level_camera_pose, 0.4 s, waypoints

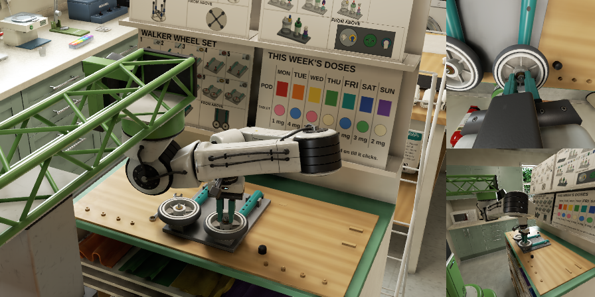R 16 958 1388, 0 100 0, 99 0 -15, 20. Base. Camera 1059, 0 47 88, 100 -1 0
R504739597500600500599500485020 B500500500

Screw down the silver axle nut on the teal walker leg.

R504740597501600500600499498000
